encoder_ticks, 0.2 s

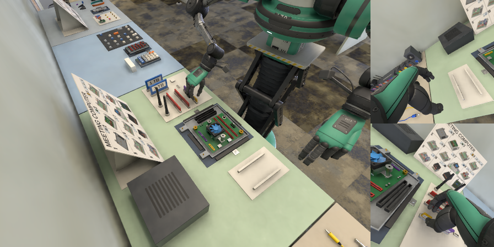R joints 15 60 -56 130 0 -73 81, 363 -190 47, 9 -1 -100, 98 -17 9, 20, tips 15 29 125, 24 64 125, 6 64 125, -10 40 66, -22 39 59. L joints -6 57 12 129 49 -79 26, 413 329 212, 0 -1 -100, -100 1 0, 68, tips 16 -5 125, 23 -88 126, 6 -89 126, -10 -40 66, -21 -39 59. Torso joints 381. Base. Camera 846 295 703, -39 -47 -79, -72 69 -5
2220,2727,1407,3532,2051,1213,2970,20,15,29,125,24,64,125,6,64,125,-10,40,66,-22,39,59,1975,2701,2188,3519,2607,1154,2349,68,16,-5,125,23,-88,126,6,-89,126,-10,-40,66,-21,-39,59,381,0,0,2048

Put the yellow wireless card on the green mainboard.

2209,2715,1398,3503,2028,1233,2977,20,15,29,124,24,64,125,6,65,126,-10,40,66,-21,39,59,1974,2701,2188,3519,2607,1154,2349,68,15,-5,125,23,-88,126,6,-89,126,-10,-40,66,-21,-39,59,381,0,0,2048
